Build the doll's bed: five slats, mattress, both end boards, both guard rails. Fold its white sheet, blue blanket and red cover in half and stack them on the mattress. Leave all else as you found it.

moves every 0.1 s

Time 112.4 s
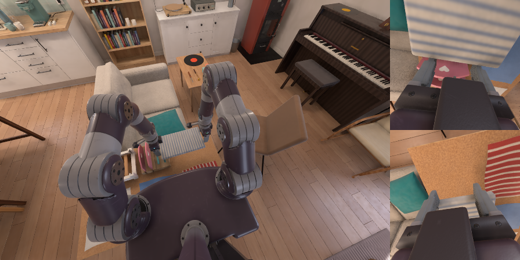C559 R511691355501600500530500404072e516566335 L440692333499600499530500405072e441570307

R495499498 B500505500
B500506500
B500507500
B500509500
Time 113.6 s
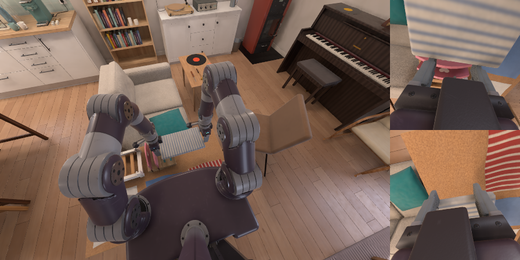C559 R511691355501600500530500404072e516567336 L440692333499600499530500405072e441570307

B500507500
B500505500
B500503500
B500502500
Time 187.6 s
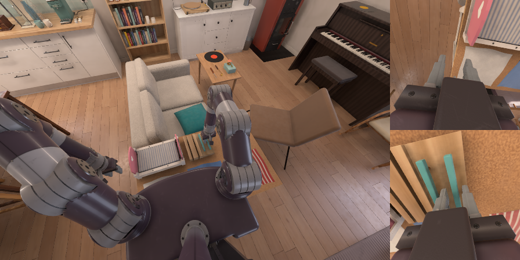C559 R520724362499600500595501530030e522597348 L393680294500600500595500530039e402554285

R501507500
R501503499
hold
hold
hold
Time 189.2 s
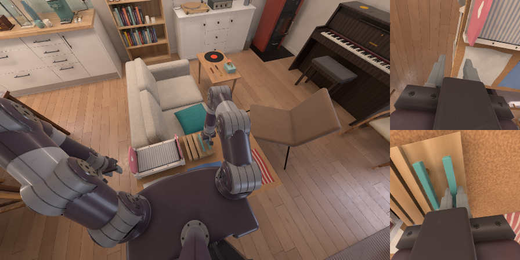C559 R520724362499600500595501530011e522599348 L393680294500600500595500530039e402554285

R501493499
R501494499
R501494499
R500493499
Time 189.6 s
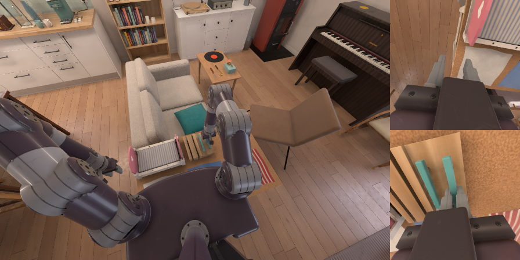C559 R520722362499600500595501530011e523596348 L393680294500600500595500530039e402554285

R500493499
R500494499
R501494499
R501493499
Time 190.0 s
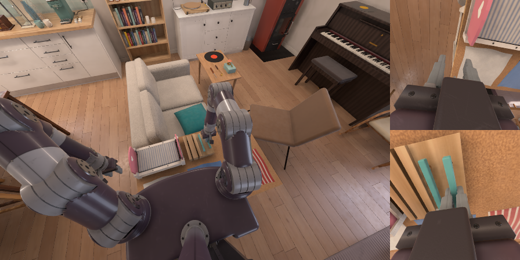C559 R520720362499600500595501530011e523594348 L393680294500600500595500530039e402554285

R501493499
R500493499
R500494500
R500494500
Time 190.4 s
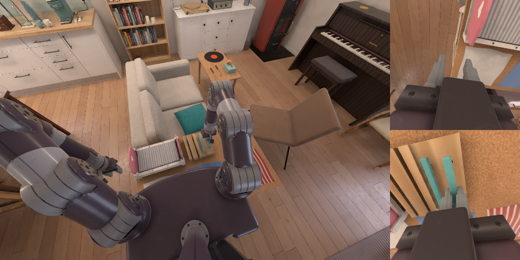C559 R520717362499600500595501530011e523591347 L393680294500600500595500530039e402554285

R501494499
R501493499
R501493499
R500494500
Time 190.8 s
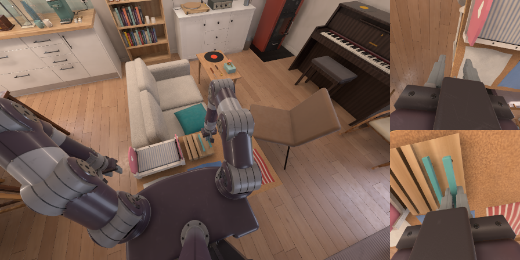C559 R520714362499600500595501530011e523589347 L393680294500600500595500530039e402554285

hold
hold
R500491498500497500500
R499480498500494500500
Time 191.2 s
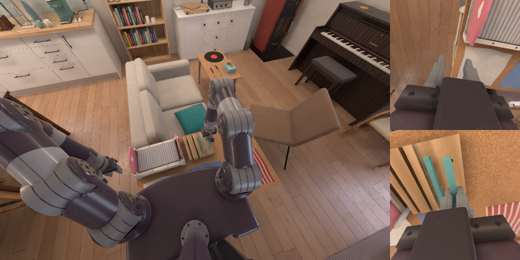C559 R520713362499600500595501531011e523587346 L393680294500600500595500530039e402554285

R497468498500491500500
R495462497500489500500
R490462496500487500500
R485466495499486500500
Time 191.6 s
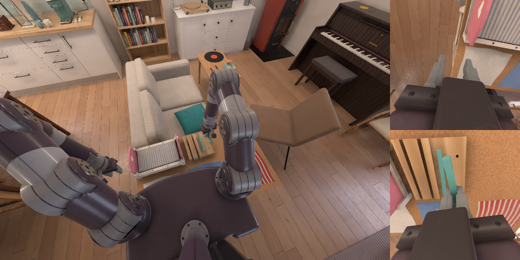C559 R517698362500600501589500546011e521574341 L393680294500600500595500530039e402554285

R479472495499485500500
R473476494500483500500
R470480493500482500500
R469481492499483501500
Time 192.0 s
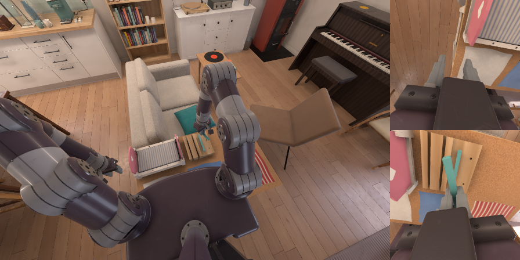C559 R507687359500600501575499566011e514565334 L393680294500600500595500530039e402554285

R469482491499483501500
R469482492500483501500
R467483493500482500500
R466484493499482500500
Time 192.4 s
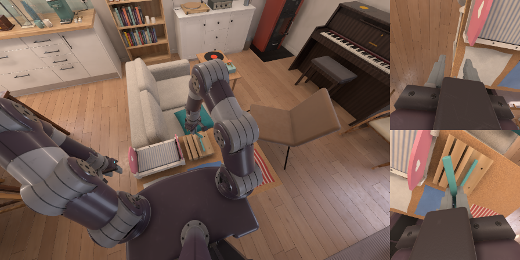C559 R493680356500600501556500583011e507560328 L393680294500600500595500530039e402554285

R464487492499482501500
R463491492500483501500
R461495492500483501500
R460498493500483501500
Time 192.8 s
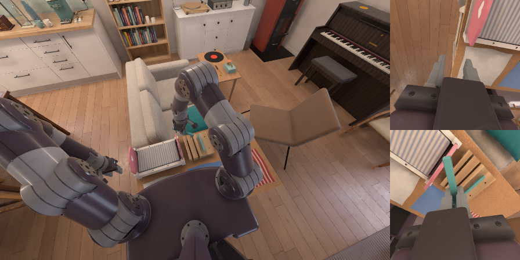C559 R477676353500600500534500594011e499560323 L393680294500600500595500530039e402554285

R458499493500482501500
R458500493500482501500
R458500492500482501500
R458500493500483501500
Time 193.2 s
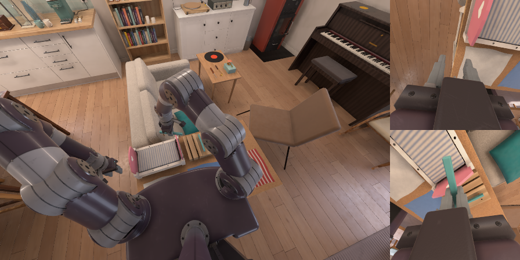C559 R459676351500600500508500600011e489564319 L393680294500600500595500530039e402554285

R459502494500483501500
R460506495500484501500
R462514497500486501500
R465520500500488501500
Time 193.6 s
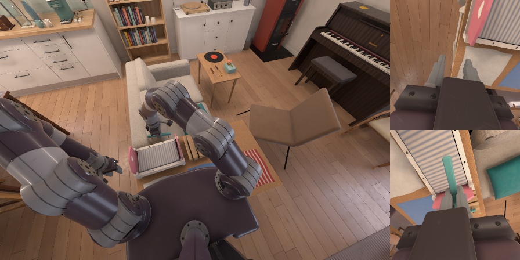C559 R442679349501600500484500599011e479572318 L393680294500600500595500530039e402554285

R467526502500490501500
R471531503500491501500
R479535502501493502500
R488535502
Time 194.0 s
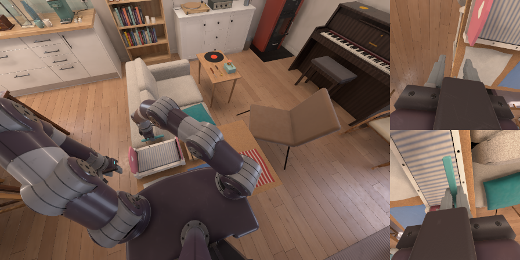C559 R429692350501600499471501596011e472589319 L393680294500600500595500530039e403554285

R495531502500499501500
R499523501500500501500
R501513500
R502504500
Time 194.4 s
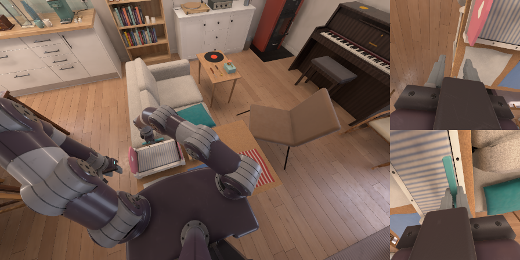C559 R428702350500600500470500596011e470598320 L393680294500600500595500530039e402554285

hold
hold
hold
hold
R501501501
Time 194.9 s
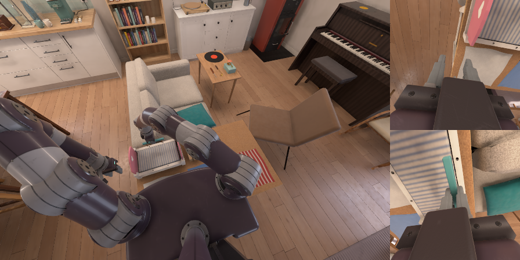C559 R428702351499600500471500596011e470598320 L393680294500600500595500530039e402554285

R501502503
R500504505
R500506506
R501505506
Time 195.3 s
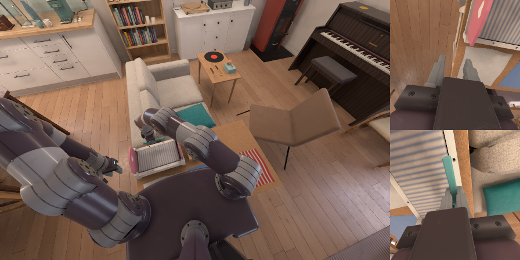C559 R427705353500600499471500596011e470602321 L393680294500600500595500530039e402554285

R501503504
hold
R501500500
hold
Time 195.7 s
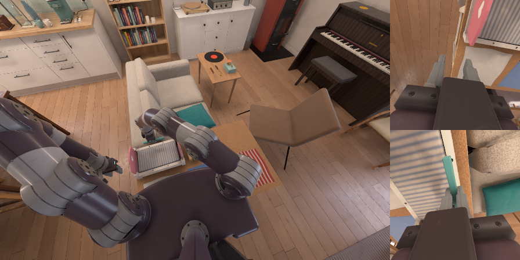C559 R427705354500600500471500596011e470604321 L393680294500600500595500530039e402554285

hold
hold
R501500499500499500500
R500502499
R500504499
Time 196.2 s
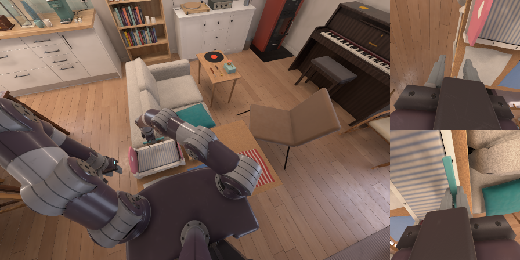C559 R427706354500600500470500595011e470605321 L393680294500600500595500530039e402554285

R501505500
R501505500
R501504500
R501504499
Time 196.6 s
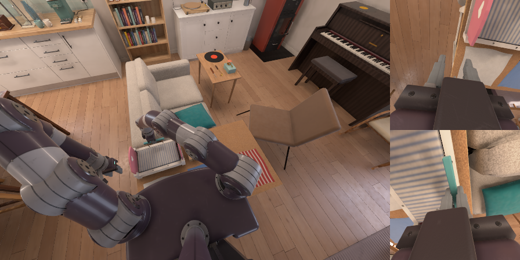C559 R427709354500600500470500595011e470607322 L393680294500600500595500530039e402554285

R501505499
R501505499
R501504499
R501504499
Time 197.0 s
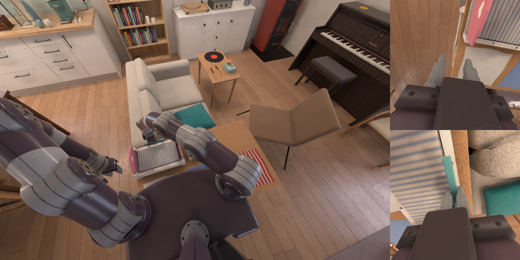C559 R427711354500600500470500595011e470610321 L393680294500600500595500530039e402554285

R502505499
R502505500
R501505499
R501504499
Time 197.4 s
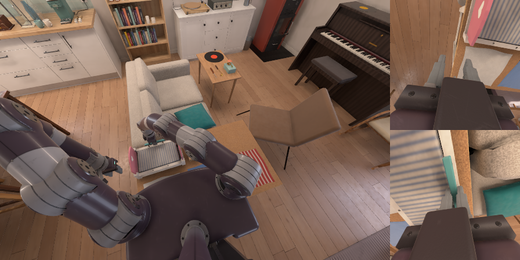C559 R427713354500600500470500595011e470612322 L393680294500600500595500530039e402554285

R501504499
R501505499
R501505499
R501505499
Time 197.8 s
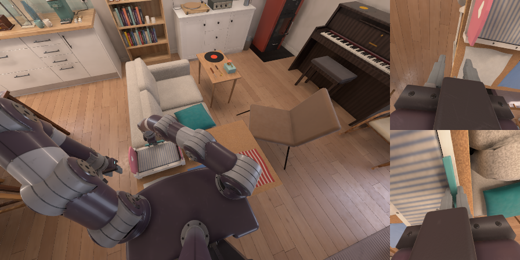C559 R427716354500600500470500595011e470615321 L393680294500600500595500530039e402554285

R501499499
hold
hold
hold
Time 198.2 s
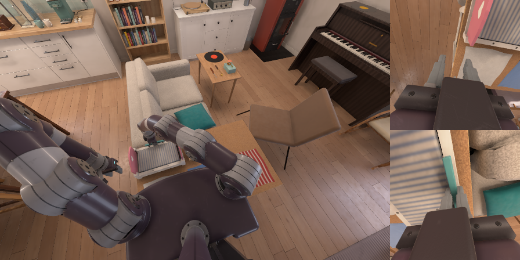C559 R427716354500600500470500595011e470614321 L393680294500600500595500530039e402554285

hold
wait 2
R501501499
R501504499
R501506499
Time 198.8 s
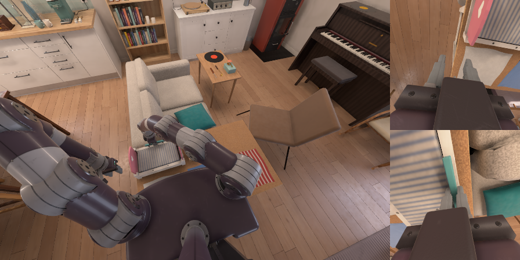C559 R426716354500600500470500595011e470615322 L393680294500600500595500530039e402554285

R501507499
R501508499
hold
hold
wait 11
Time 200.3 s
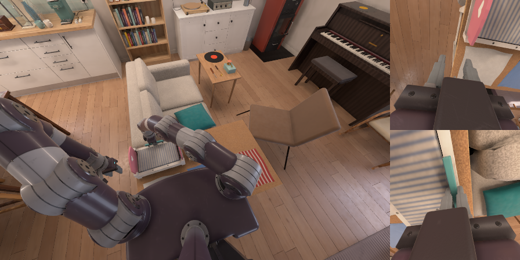C559 R426716355500600500470500595011e470616322 L392680294500600500595500530039e402554286

R501511499
R501513499
R502514499
hold
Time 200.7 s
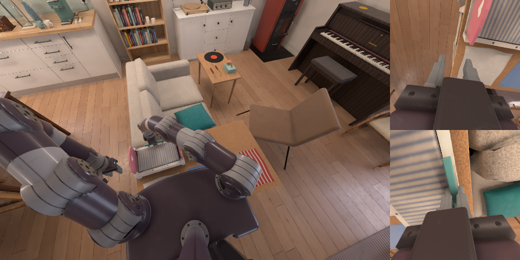C559 R426716355499600500470500595011e469617323 L392680295500600500595500530039e401554286

R502513499
R502514499
hold
R503513499
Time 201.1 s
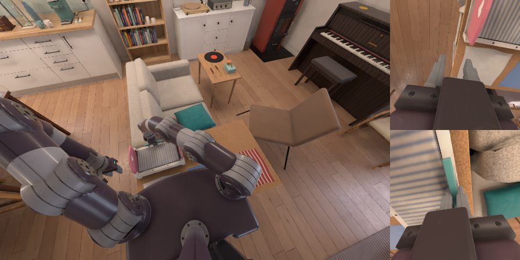C559 R426717355499600500470500595011e470618322 L392680295500600500595500530039e401554286

R503513499
R503513499
R503514499
R503515499
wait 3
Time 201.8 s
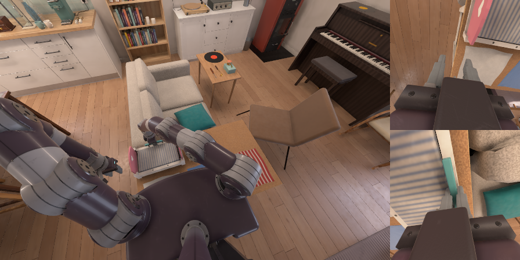C559 R425717356499600500470500595011e470619323 L392680295500600500595500530039e401554286

R501505500
R503509499
R503508499
R503506499501499500517
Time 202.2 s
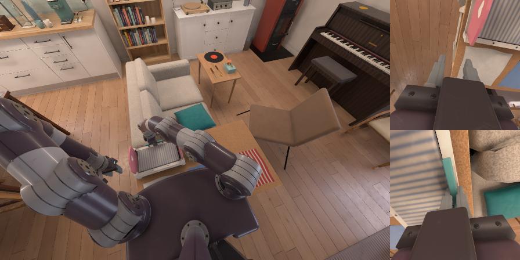C559 R426717355499600499470500595011e470618322 L393680294500600500595500530039e402554286

hold
hold
hold
hold
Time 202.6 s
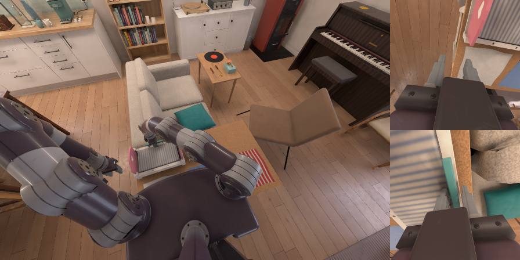C559 R427719354500600500469500595028e470618321 L393680294500600500595499530039e402554285

hold
hold
hold
R501491499
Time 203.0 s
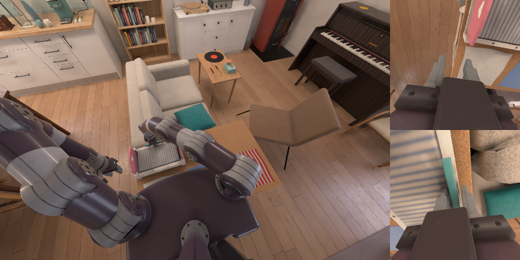C559 R427719354500600500469500595028e470618321 L393680294500600500595499530039e402554285

R502481499500501500500
R502468499
R503461498500501500500
R507459496500504500500
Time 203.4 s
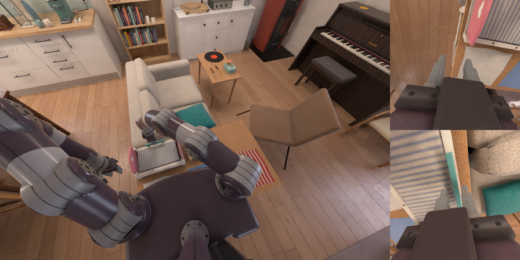C559 R427705354499600500471499596028e470605321 L393680294500600500595499530039e402554285

R513461493500507500500
R520464490500510499500
R525468488499512499500
R529473490499514499500
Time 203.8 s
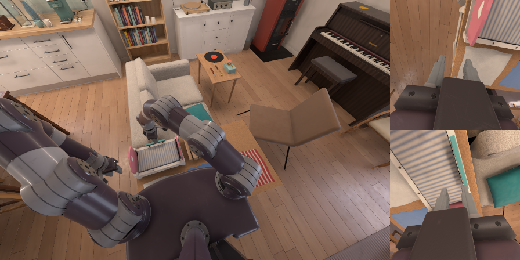C559 R436691350499600500486499599028e474586320 L393680294501600500595499530039e402554285

R532478493499515499500
R535486497500516499500
R538492501500518500500
R539496504499519500500
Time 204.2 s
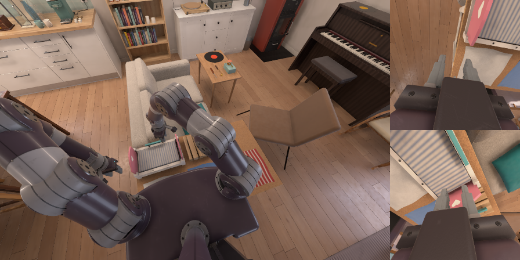C559 R450686349499600501511500599028e481574320 L393680294501600500595499530039e402554285

R540498505499518499500
R540499505500518499500
R539498504500518499500
R539498504500518499500
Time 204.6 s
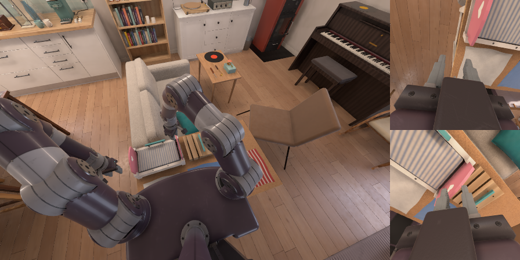C559 R466686351499600500537500593028e490569323 L393680294500600500595499530039e402554285

R539499504500518499500
R538500505500518500500
R536501505500518500500
R535503504500518499500
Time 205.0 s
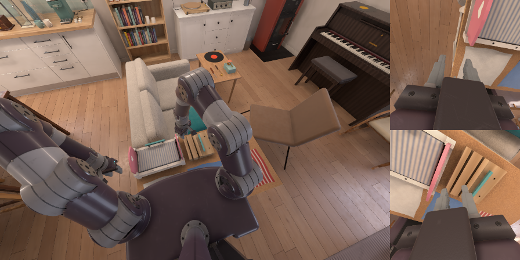C559 R482686354499600500560501580028e498566327 L393680294500600500595499530039e402554285

R534507504500518499500
R531511504500518499500
R530513503500519500500
R529514503500518500500
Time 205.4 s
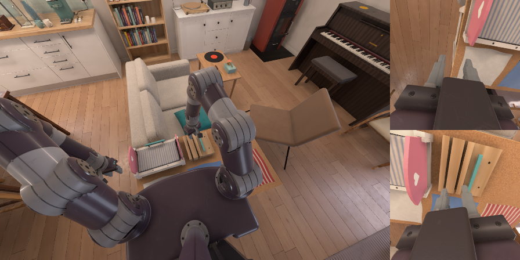C559 R495691355499600500580501560028e505568331 L393680294500600500595499530039e402554285

R529514503500518499500
R529514503500518499500
R527516503501517500500
R523520502501515500500
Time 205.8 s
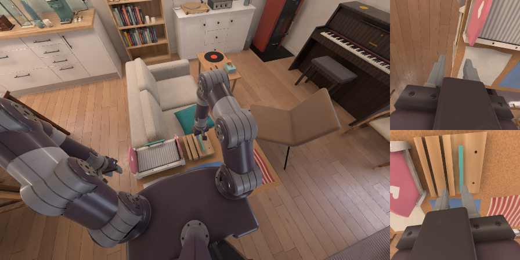C559 R506698357499600500592501538028e512573337 L393680294500600500595500530039e402554285

R518524502500512500500
R511531501500507499500
R505534500
R501530499
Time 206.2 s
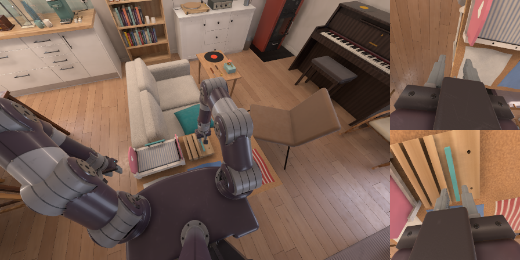C559 R510710357500600499595500530028e514585342 L393680294500600500595500530039e402554285

R500522499
R500512499
hold
hold
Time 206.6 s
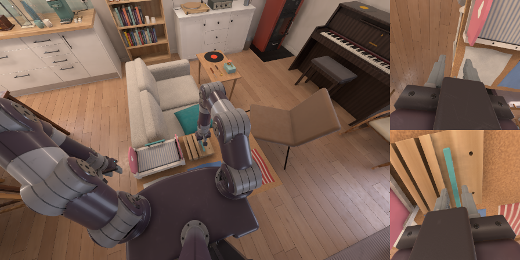C559 R510716357500600500595500530028e514591343 L393680294500600500595500530039e402554285

R501499499
hold
hold
R500502500
R499505501
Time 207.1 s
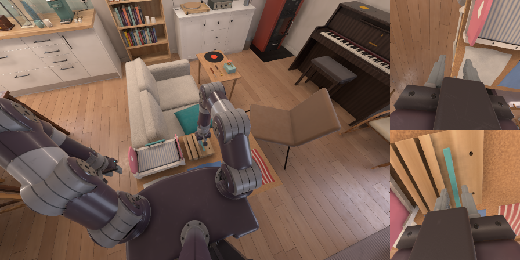C559 R510717357500600500595500530028e514591344 L393680294500600500595500530039e402554285

R498509503
R498511504
R499513502
R499513501
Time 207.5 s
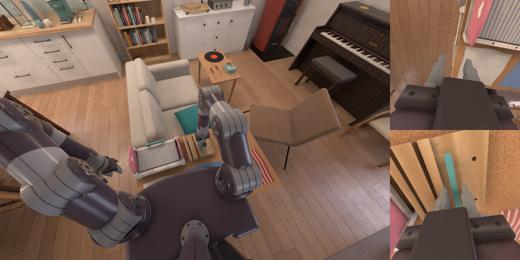C559 R509722359500600500595500530028e513596345 L393680294500600500595500530039e402554285

R500510500
R501507500
R501503500
R500501499
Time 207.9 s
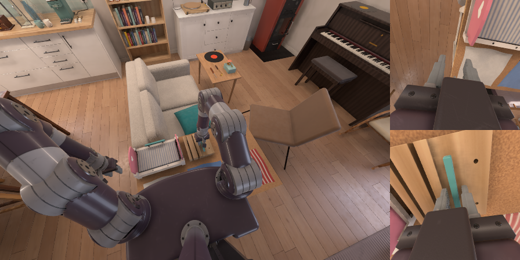C559 R509725359500600500595500530028e513599345 L393680294500600500595500530039e402554285

hold
hold
R501499499500500501472
hold
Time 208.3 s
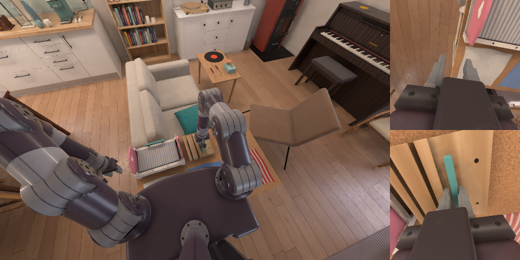C559 R509725359499600500595501530011e513600345 L393680294500600500595500530039e402554285

hold
hold
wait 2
R500498500
R500496500500500500500
